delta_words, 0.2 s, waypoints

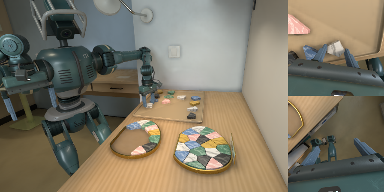R -381 215 523, 0 100 0, -71 0 -70, 110. L 1 414 986, 0 100 1, -74 1 -67, 56. Base. Camera 444, -2 35 94, 100 7 0

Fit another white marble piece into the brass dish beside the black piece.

R right 0 L up 17 near 3 cw 2 close 4
